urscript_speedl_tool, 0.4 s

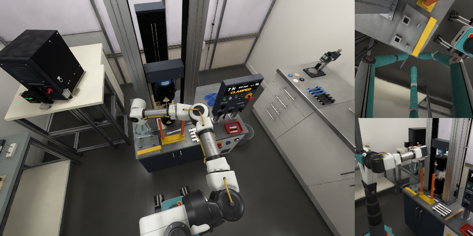R -262 962 494, -11 99 -8, 20 -5 -98, 29, tips 0 -21 200, 18 10 199, -18 11 199. Base. Head -15 57. Camera 1245, 0 84 54, 100 0 0

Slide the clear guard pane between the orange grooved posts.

speedl(in_tool([-0.008, 0.000, 0.053, 0.00, 0.00, 0.00]), a=5)
rq_move(213)
set_thumb([0.000, 0.000, 0.000])
set_index([0.000, 0.000, 0.000])
set_middle([0.000, 0.000, 0.000])
set_base([0.000, 0.000, 0.000])
set_head([0.00, 0.00])
